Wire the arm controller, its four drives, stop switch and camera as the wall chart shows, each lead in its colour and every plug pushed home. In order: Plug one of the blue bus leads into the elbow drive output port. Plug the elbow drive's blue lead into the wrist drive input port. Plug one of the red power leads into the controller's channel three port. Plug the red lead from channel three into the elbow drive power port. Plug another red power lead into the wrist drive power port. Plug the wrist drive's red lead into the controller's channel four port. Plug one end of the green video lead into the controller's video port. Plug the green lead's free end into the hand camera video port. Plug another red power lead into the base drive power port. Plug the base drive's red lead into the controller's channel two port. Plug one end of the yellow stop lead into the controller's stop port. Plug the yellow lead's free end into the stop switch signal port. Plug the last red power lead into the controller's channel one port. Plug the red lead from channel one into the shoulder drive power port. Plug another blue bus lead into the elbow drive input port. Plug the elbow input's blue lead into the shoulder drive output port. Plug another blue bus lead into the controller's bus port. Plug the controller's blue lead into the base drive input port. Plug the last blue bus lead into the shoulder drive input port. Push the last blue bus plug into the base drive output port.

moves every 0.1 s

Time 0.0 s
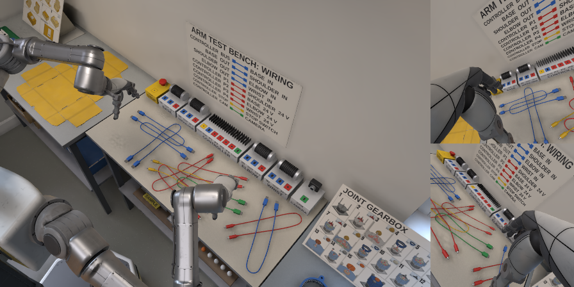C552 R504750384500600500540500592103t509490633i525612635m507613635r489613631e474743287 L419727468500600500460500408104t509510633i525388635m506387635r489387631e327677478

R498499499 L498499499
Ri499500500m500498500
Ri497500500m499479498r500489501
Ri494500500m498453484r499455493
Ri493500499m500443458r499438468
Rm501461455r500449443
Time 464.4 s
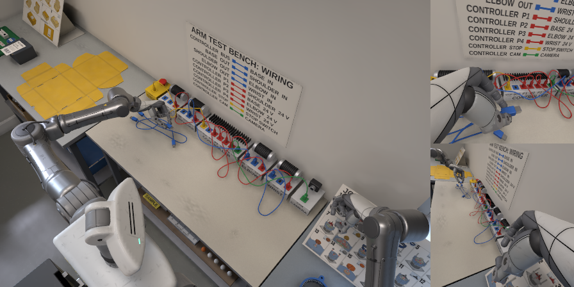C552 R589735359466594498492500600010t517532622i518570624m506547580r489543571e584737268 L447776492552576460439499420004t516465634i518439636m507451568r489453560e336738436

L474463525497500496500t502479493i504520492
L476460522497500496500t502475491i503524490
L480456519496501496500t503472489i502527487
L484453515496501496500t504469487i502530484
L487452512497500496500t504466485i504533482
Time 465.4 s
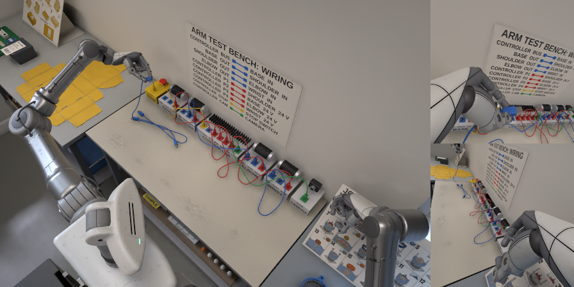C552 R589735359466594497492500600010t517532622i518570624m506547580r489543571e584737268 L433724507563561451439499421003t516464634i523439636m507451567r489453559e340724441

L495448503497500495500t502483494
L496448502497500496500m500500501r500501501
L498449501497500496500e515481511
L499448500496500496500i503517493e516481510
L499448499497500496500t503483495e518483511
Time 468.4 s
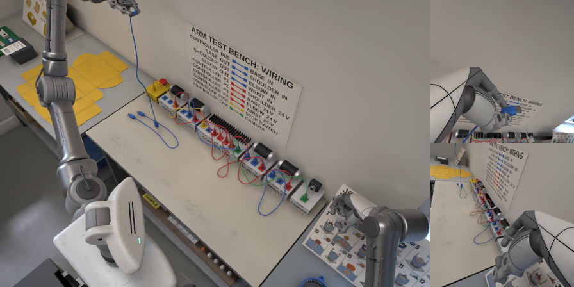C552 R589735359466594497492500600010t517532622i518570624m506547580r489543571e584737268 L432656508571543444439499421004t516465634i518438636m507451568r489453559e368697454

hold
hold
hold
hold
hold
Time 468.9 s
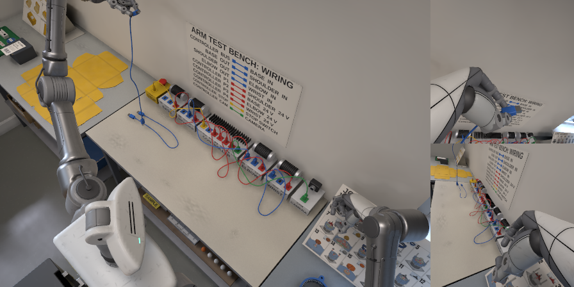C552 R589735359466594497492500600010t517532622i518570624m506547580r489543571e584737268 L432656508571543444439499421004t516465634i518438636m507451568r489453559e368697454

hold
hold
hold
hold
hold
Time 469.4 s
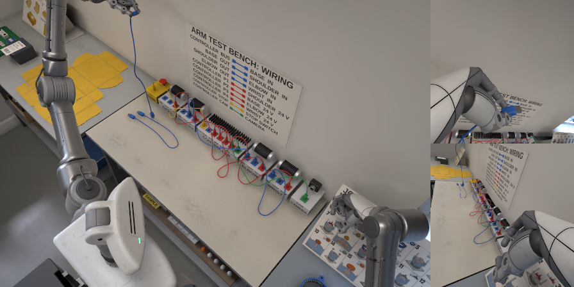C552 R589735359466594497492500600010t517532622i518570624m506547580r489543571e584737268 L432656508571543444439499421004t516465634i518438636m507451568r489453559e368697454

hold
hold
hold
hold
hold
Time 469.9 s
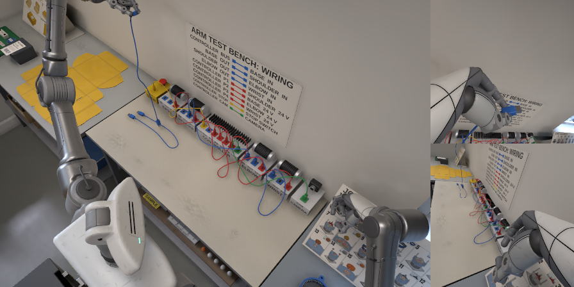C552 R589735359466594497492500600010t517532622i518570624m506547580r489543571e584737268 L432656508571543444439499421004t516465634i518438636m507451568r489453559e368697454

hold
hold
hold
hold
hold
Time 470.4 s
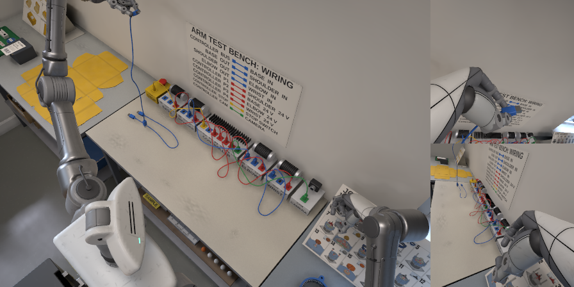C552 R589735359466594497492500600010t517532622i518570624m506547580r489543571e584737268 L432656508571543444439499421004t516465634i518438636m507451568r489453559e368697454

hold
hold
hold
hold
hold
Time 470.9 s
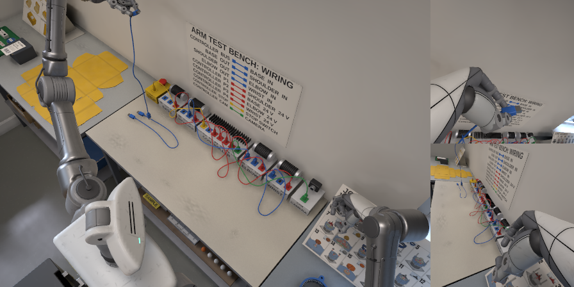C552 R589735359466594497492500600010t517532622i518570624m506547580r489543571e584737268 L432656508571543444439499421004t516465634i518438636m507451568r489453559e368697454

hold
hold
hold
hold
hold
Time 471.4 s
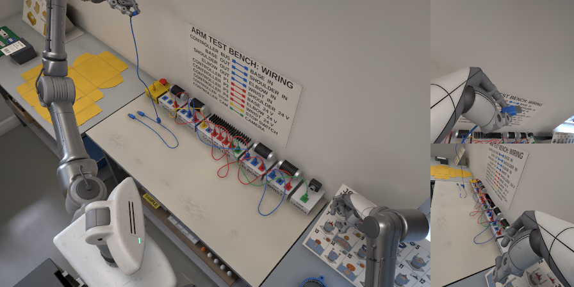C552 R589735359466594497492500600010t517532622i518570624m506547580r489543571e584737268 L432656508571543444439499421004t516465634i518438636m507451568r489453559e368697454

hold
hold
hold
hold
hold
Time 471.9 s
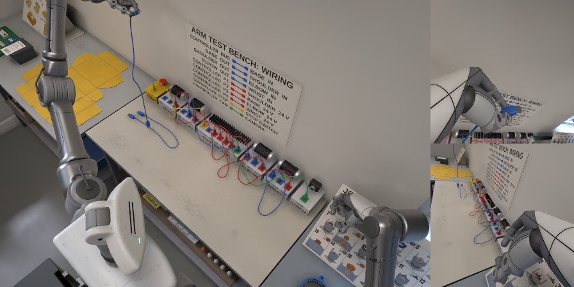C552 R589735359466594497492500600010t517532622i518570624m506547580r489543571e584737268 L432656508571543444439499421004t516465634i518438636m507451568r489453559e368697454

hold
hold
hold
hold
hold
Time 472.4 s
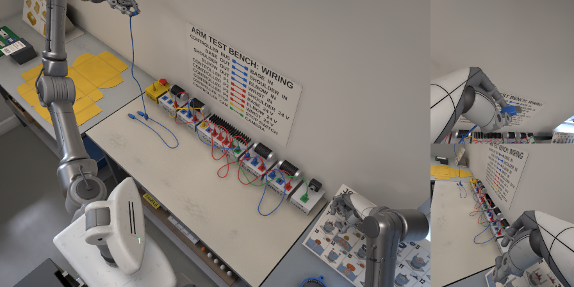C552 R589735359466594497492500600010t517532622i518570624m506547580r489543571e584737268 L432656508571543444439499421004t516465634i518438636m507451568r489453559e368697454

hold
hold
hold
hold
hold
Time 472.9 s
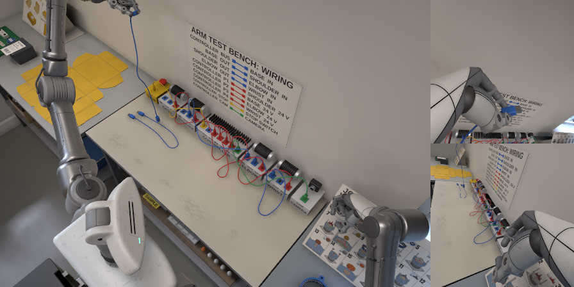C552 R589735359466594497492500600010t517532622i518570624m506547580r489543571e584737268 L432656508571543444439499421004t516465634i518438636m507451568r489453559e368697454

hold
Lt504483495i502518493r500501501
Lt504483495
Lt505483495
Lt504483495
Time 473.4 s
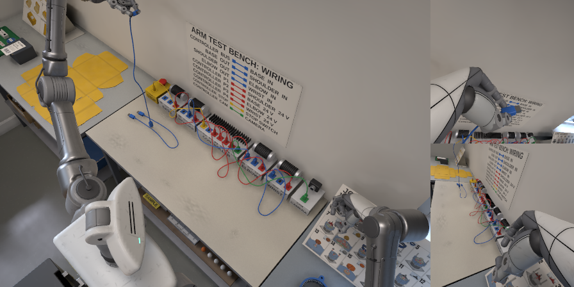C552 R589735359466594497492500600010t517532622i518570624m506547580r489543571e584737268 L432656508571543444439499421004t516465634i517438636m507451568r489453560e368697454

Lt504483495
hold
hold
hold
hold
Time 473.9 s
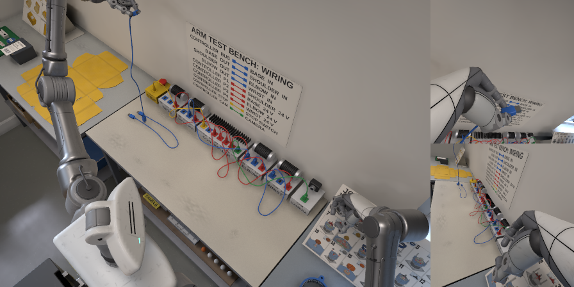C552 R589735359466594497492500600010t517532622i518570624m506547580r489543571e584737268 L432656508571543444439499421004t516465634i517438636m507451568r489454560e368697454

hold
hold
hold
hold
hold
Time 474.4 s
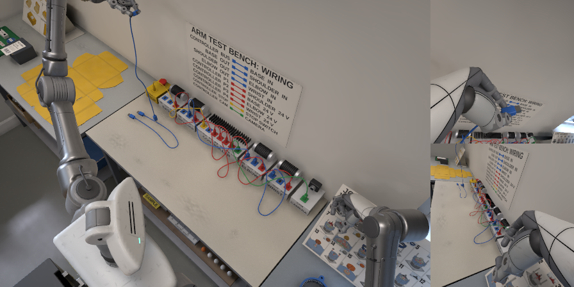C552 R589735359466594497492500600010t517532622i518570624m506547580r489543571e584737268 L432656508571543444439499421004t516465634i517438636m507451568r489454560e368697454

hold
hold
hold
hold
hold
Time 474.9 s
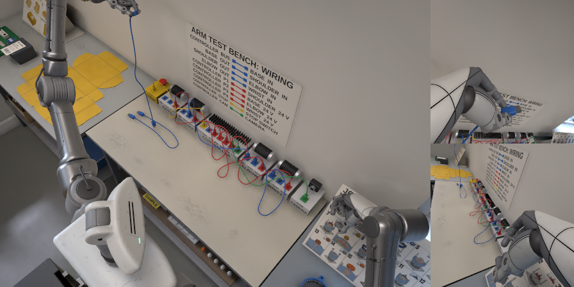C552 R589735359466594497492500600010t517532622i518570624m506547580r489543571e584737268 L432656508571543444439499421004t516465634i517438636m507451568r489454560e368697454

hold
hold
hold
hold
hold
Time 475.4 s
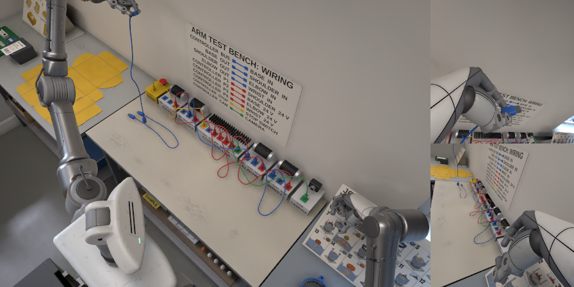C552 R589735359466594497492500600010t517532622i518570624m506547580r489543571e584737268 L432656508571543444439499421004t516465634i517438636m507451568r489454560e368697454

hold
hold
hold
hold
hold
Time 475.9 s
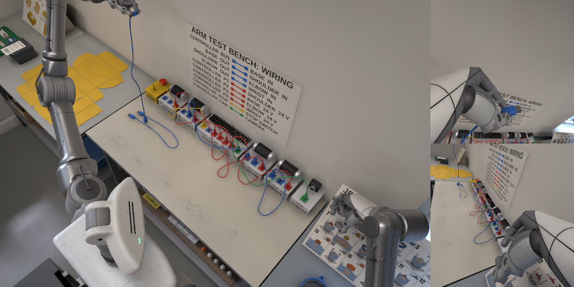C552 R589735359466594497492500600010t517532622i518570624m506547580r489543571e584737268 L432656508571543444439499421004t516465634i517438636m507451568r489454560e368697454

hold
hold
hold
hold
hold
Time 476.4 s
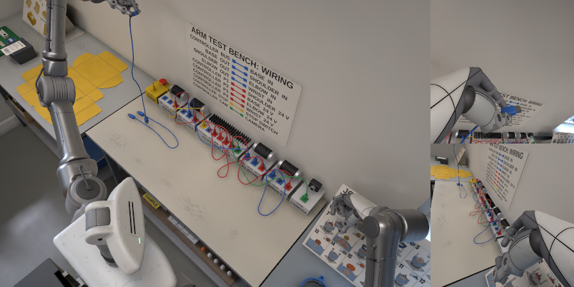C552 R589735359466594497492500600010t517532622i518570624m506547580r489543571e584737268 L432656508571543444439499421004t516465634i517438636m507451568r489454560e368697454

hold
hold
hold
hold
hold
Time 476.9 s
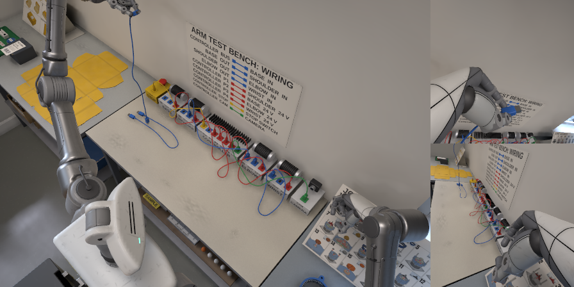C552 R589735359466594497492500600010t517532622i518570624m506547580r489543571e584737268 L432656508571543444439499421004t516465634i517438636m507451568r489454560e368697454

hold
hold
hold
hold
hold
hold
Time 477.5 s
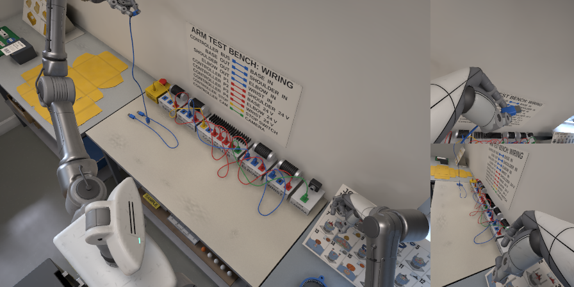C552 R589735359466594497492500600010t517532622i518570624m506547580r489543571e584737268 L432656508571543444439499421004t516465634i517438636m507451568r489454560e368697454

hold
hold
hold
hold
hold
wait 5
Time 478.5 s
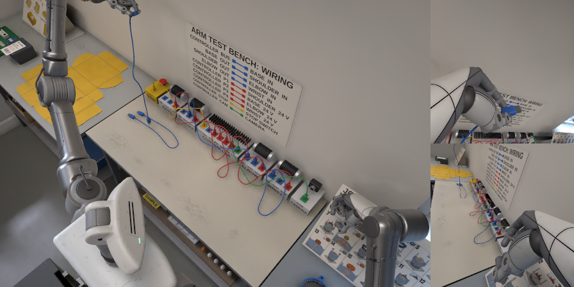C552 R589735359466594497492500600010t517532622i518570624m506547580r489543571e584737268 L432656508571543444439499421004t516465634i517438636m507451568r489454560e368697454

hold
hold
hold
Lt502483495
hold
Lt502483495
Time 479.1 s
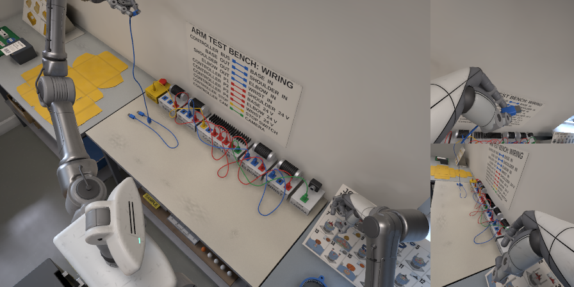C552 R589735359466594497492500600010t517532622i518570624m506547580r489543571e584737268 L432656508571543444439499421004t516465635i517438636m507451568r489454560e368697454

Lt502483495
Lt502483495
L500499497t502483495
L502498489501500501500t502483495
L505498479502500503500t502483495
L508498470503500504500t502483495
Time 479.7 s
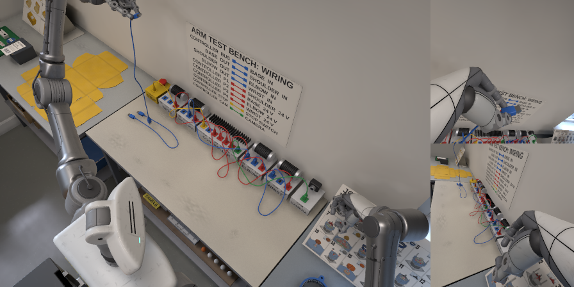C552 R589735359466594497492500600010t517532622i518570624m506547580r489543571e584737268 L433656504570545445439499421004t516465635i517438636m507451568r489454560e365698453

L511498464504500505500t502480493i504521491m500501500e480502489
L513498458505501506500t503476491i505525489e480497488
L515499452506501507500t503472489i505528487
L516500449507501509500t503469487i506531484
L517500447508501510500t504466485i507534482
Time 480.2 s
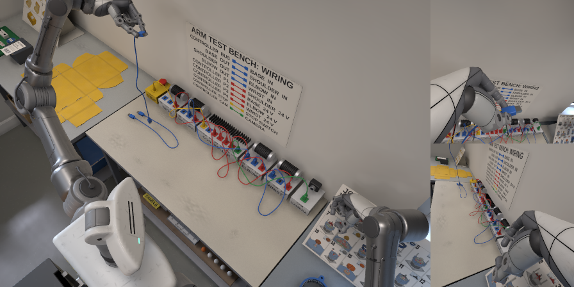C552 R588735359466594497492500600010t517532622i518570624m506547580r489543571e584737268 L442657478562561451438499421003t516464634i518439636m507452568r489454560e354696446

L517501448508501510500t504465484i507535480
L516503448508501510500t504465484
L516505448508501510500t504465484
L516507448509501511500t504465484
L516511449509501512500t504465484
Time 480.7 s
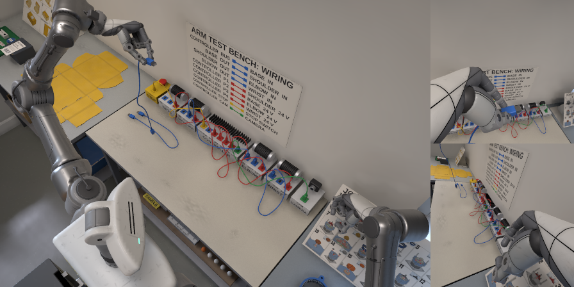C552 R589735359466594497492500600010t517532622i518570624m506547580r489543571e584737268 L450661450547580462438499422003t516464634i517439636m507452568r489454560e354692445

L516515451509501512500t504465484
L514524459509502512500t504465484
L511534469509502512500t504465484
L509542486510501512500t504465484
L508546503510501512500t504465484
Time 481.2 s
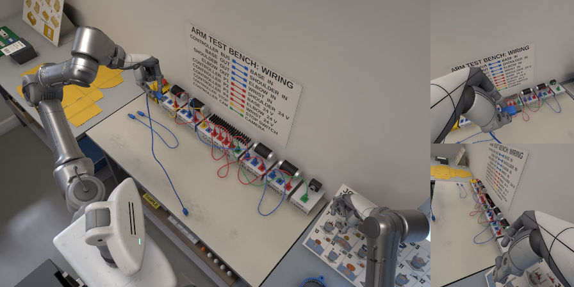C552 R589735359466594498492500600010t517532622i518570624m506547580r489543571e584737268 L457680436526594479437500422003t516464634i517439636m507452568r489454560e362689449

L510546514510502513500t504467485i507533482
L514545520510502513500t504467485
L517542523510501513500t504465484i507535481
L518540525511500513500t504465484
L519538527512501512500t504465484e527511513
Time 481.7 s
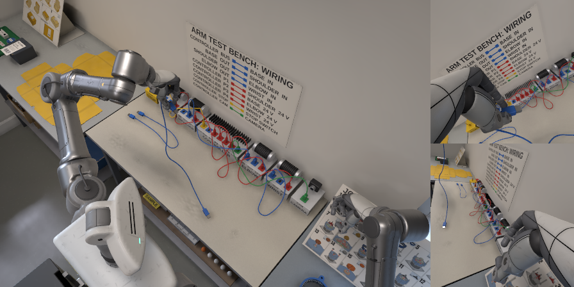C552 R589735359466594497492500600010t517532622i518570624m506547580r489543571e584737268 L464702447503600495436498424003t516464634i518439636m507452568r489454560e372696456

L519537529512501512500t504465484i507535480e524508510
L519536529512501512500t504465484e524506509
L521536531512501512500t504465484e526505509
L522535532512501512500t504465484
L521535532512501511500t504465484e532513509
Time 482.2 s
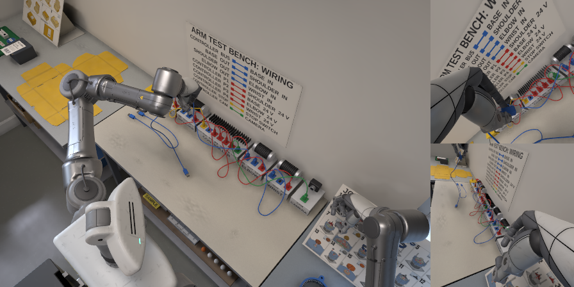C552 R589735359466594498492500600010t517532622i518570624m506547580r489543571e584737268 L476725467477596518434499425003t516464634i518439636m507452568r489454560e386700461

L521536533511501511500t504465484e529510507
L520534533511501511500t504465484e530511506
L520534532512501510500t504465484
L520536532511501510500t504465484
L520537533511501510500t504465484
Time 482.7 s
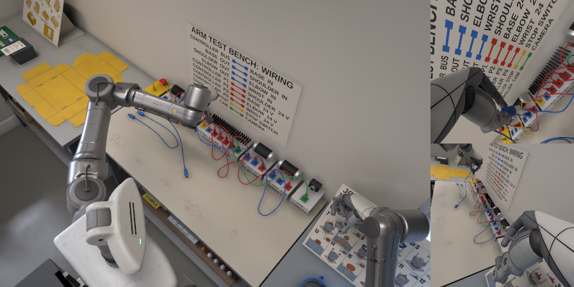C552 R589735359466594498492500600010t517532622i518570624m506547580r489543571e584737268 L486742483460585534433499426003t516464634i518439636m507452568r489454560e402708464

L520538532511501510500t504465484
L519539531510501509500t504465484
L517540529509501508500t504465484e529520499
L513544523509501508500t504465484
L508547515509501508500t504465484
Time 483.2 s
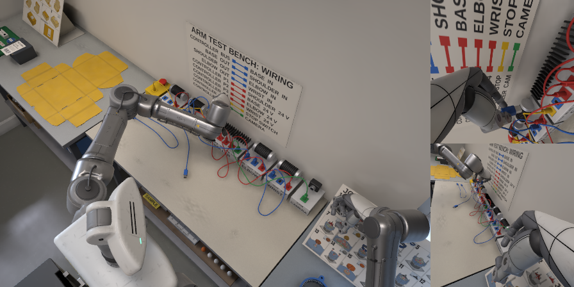C552 R589735359466594498492500600010t517532622i518570624m506547580r489543571e584737268 L496764499446569548433498426003t516464634i518439636m507452568r489454560e417719464

L503547507508501507500t504465484
L499545501507501505500t504465484e514524497
L495539497505501504500t504465484e509521497
L495530496504501503500t503468486i506532483e504518497
L495523496t503469487i506531484
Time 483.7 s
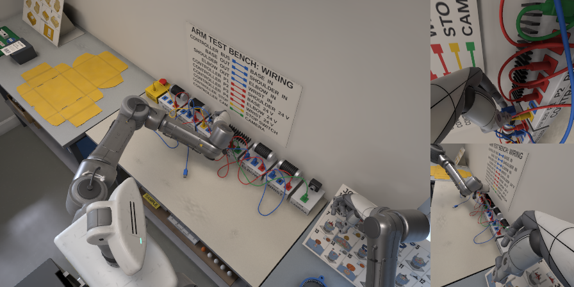C552 R589735359466594498492500600010t517532622i518570624m506547580r489543571e584737268 L496786501440558556432500427003t516464634i518439636m507452568r489454560e423732463

L496517497t501476491i504524489m500499499r500499499
L497508499t502480494i503520493
Lt502481494i503519493
Lt502481494
Lt502480494m500501501r500501501
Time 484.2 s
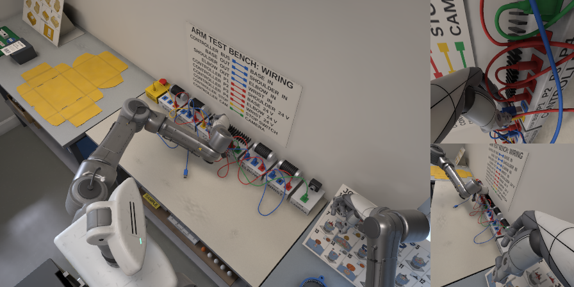C552 R589735359466594498492500600010t517532622i518570624m506547580r489543571e584737268 L495791500440557556432500427004t516465634i520439636m507451567r489453559e423735462

Lt502480494i501520492
Lt502481494
Lt502480494
L498500501t502480494
Lt502480494
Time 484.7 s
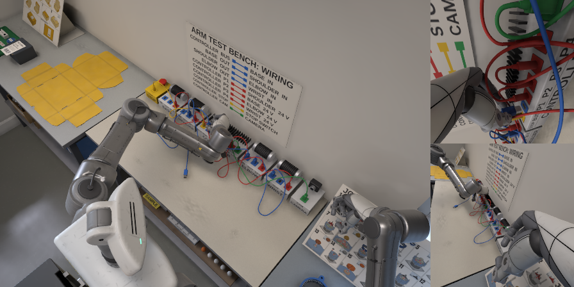C552 R589735359466594498492500600010t517532622i518570624m506547580r489543571e584737268 L495791500440557556432500427004t516465635i517439636m507452568r489454560e423735462

Lt502480493
L499499500t502480493
Lt502480493
Lt502480493
L499501500502501500500t502480494
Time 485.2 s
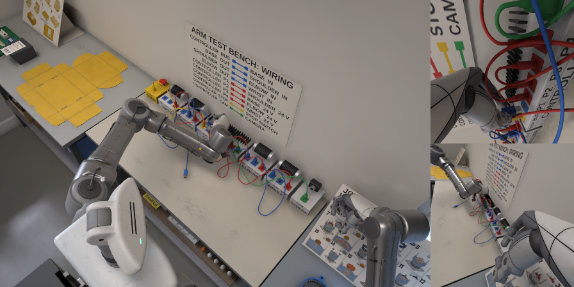C552 R589735359466594498492500600010t517532622i518570624m506547580r489543571e584737268 L495791500440557556431500427003t516465635i517439636m507452568r489454560e423735462

L499502500504502500500t502480494
L499503500505502500500t502480494
L499503500504502500500t502480493
L499503500t502480493
L499504500t502480493
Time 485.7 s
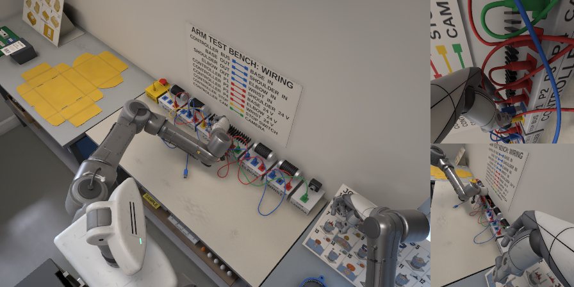C552 R589735359466594498492500600010t517532622i518570624m506547580r489543571e584737268 L495792501442553561429505429003t516465635i517439636m507452568r489454560e423736462

L499504500t502480494
L499504500t502480494
L498504500t502478493i504522492
L498504500t503474491i505525490
Lt504471489i505529487
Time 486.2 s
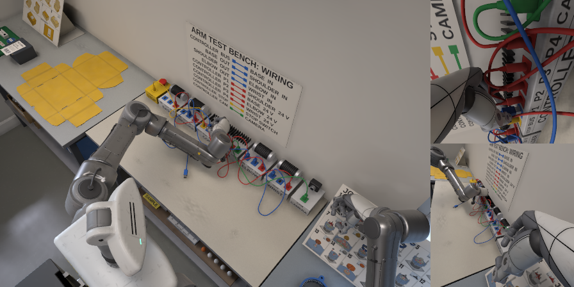C552 R589735359466594498492500600010t517532622i518570624m506547580r489543571e584737268 L496794500442553562429505429003t516464635i518438637m507452567r489454560e424738462

Lt504468487i506533484
Lt504464484i507536481
Lt505461482i508539479
L497503501t505461482
L497505501t505461482
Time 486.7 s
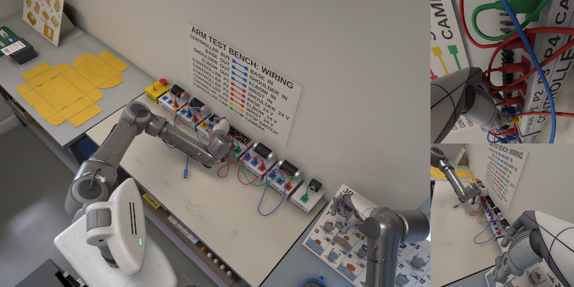C552 R589735359466594498492500600010t517532622i518570624m506547580r489543571e584737268 L496795500442553562429505429003t516464635i517439637m507451567r489454560e424738462

L497506501t505461482
L497506501t505461482
Lt505461482
L497505502t505461482
L496506502t505461482
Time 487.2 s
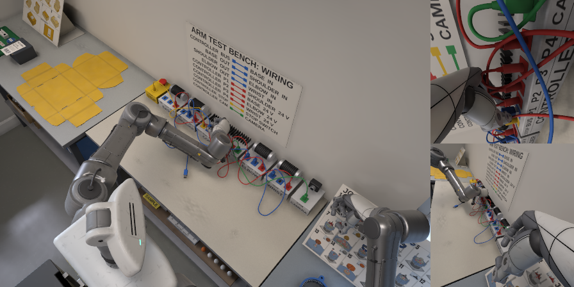C552 R589735359466594498492500600010t517532622i518570624m506547580r489543571e584737268 L496795501442553562429505429003t516464635i517439637m507451567r489454560e424739462

L496508501t505461482
L496509502t505461482
L496511502t505461482
L495512502t505461482
L495511502499500500500t505461482
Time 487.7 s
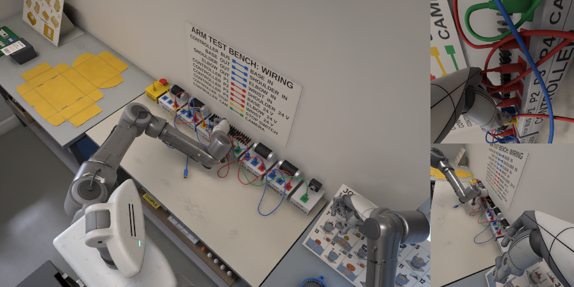C552 R589735358466594498492499600010t517532622i518570624m506547580r489543571e584737268 L496796501442553562429505429003t516464635i517439636m507451567r489454560e424739461

Lt505461482
L496511502t505461482
Lt505461482
Lt505461482
Lt505461482
Lt505461482
L496513501t505461482
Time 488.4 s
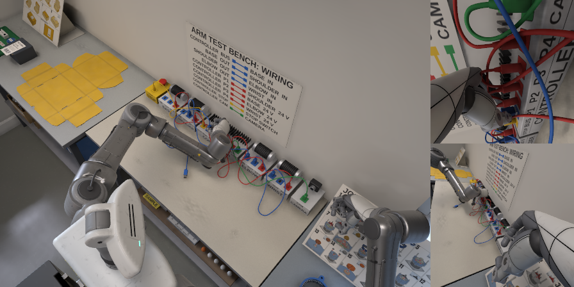C552 R589735359466594498492499600010t517532622i518570624m506547580r489543571e584737268 L496796501442554562429505429003t516464635i517439636m507451567r489454560e424740461

L496513500t505461482
L496513499t505461482
Lt505461482
L497513499t505461482
L497513498t505461482
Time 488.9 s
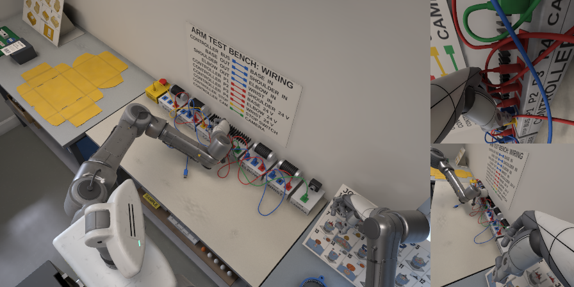C552 R589735359466594498492499600010t517532622i518570624m506547580r489543571e584737268 L496797500442554562430506429003t516464635i517439637m507451567r489454560e424740461

Lt505461482
Lt505461482
Lt505461481i508540478
Lt505461481
L498512499t505461482
L499512501t505461482
L499512502t505461482
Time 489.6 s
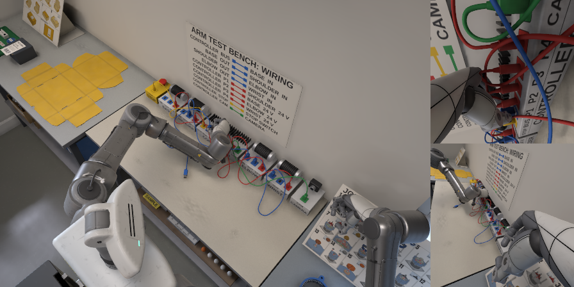C552 R589735358466594498492499600010t517532622i518570624m506547580r489543571e584737268 L496797501442553562430505429003t516464635i517439636m507451567r489454560e424740461

L499512503t505461481
L498512504t505460481
L497511504t505460481
L495511504t505459481i508538479
L494511504t505459481
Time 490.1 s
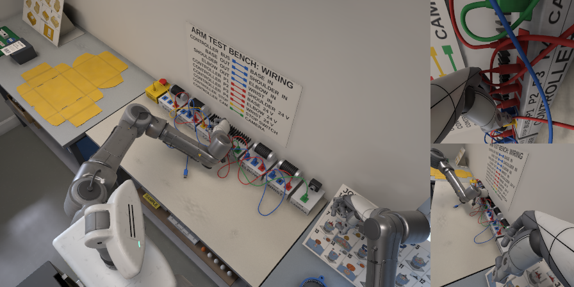C552 R589735358466594498492499600010t517532622i518570624m506547580r489543571e584737268 L496797501442553561429505429003t516465635i517440636m507451567r489454560e424740461

L493511503t505459481e498501500
L492510502t505459481
L492510501t505459482
L492510499t505460482
L493510498t505460481
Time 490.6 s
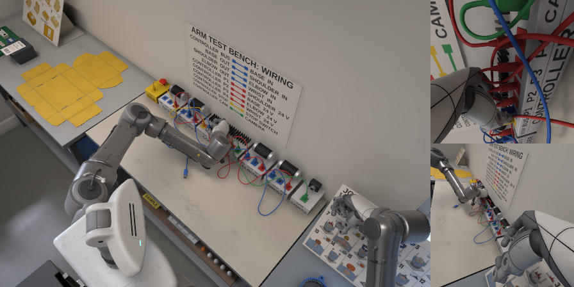C552 R589735359466594498492500600010t517532622i518570624m506547580r489543571e584737268 L495797501443554562429505429003t516464635i517439637m507451567r489454560e424739462

L495510498t505461481
L497509498t505461482
L498509498t505461482
L498509500t505461482
L497509502t505461482i508540478
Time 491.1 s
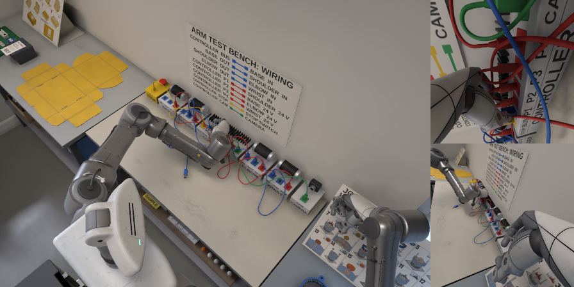C552 R589735359466594498492499600010t517532622i518570624m506547580r489543571e584737268 L496797501442554561430505429003t516464635i517439637m507451567r489454560e424740461

L496509502t505461481
L496509502t505460481
Lt505460481
Lt505460481
Lt505460481
L497507501t505463483i508537480m500500501
L498502499500500500500t502477491i504521490m500500502r501502504
L498499498t500497498i500500498m500501506r501501506
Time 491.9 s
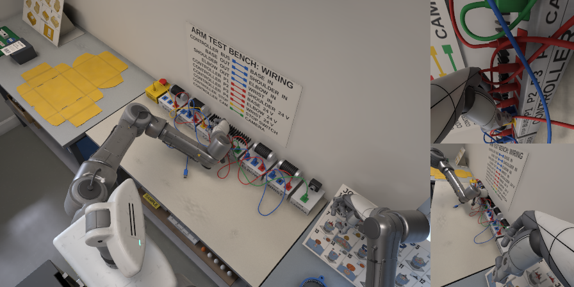C552 R589735359466594498492500600010t517532622i518570624m506547580r489543571e584737268 L496797501442554561430505429003t516464635i517439636m507451568r489454561e424740461

L498499498t499505499i499491499m500504509r501503508
L498497498t499505499i499490499m499502511r500502507
L498496498t499505500i499491500m499500509
L498494497t500502500i500496500m500500506
L502490495i500500501m500499504
